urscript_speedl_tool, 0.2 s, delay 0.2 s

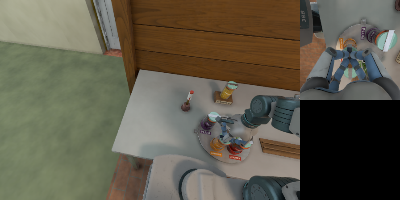R 362 611 219, 0 100 0, 83 0 56, 12, tips 0 -17 156, 14 0 155, 0 14 155, -16 0 156. Base. Camera 757, 0 82 57, 100 0 0

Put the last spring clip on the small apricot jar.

speedl(in_tool([0.001, 0.001, 0.003, 0.00, 0.00, 0.00]), a=5)
rq_move(255)
set_thumb([0.000, 0.000, 0.000])
set_index([0.000, 0.000, 0.000])
set_middle([0.000, 0.000, 0.000])
set_ring([0.000, 0.000, 0.000])
set_base([0.000, 0.000, 0.00])
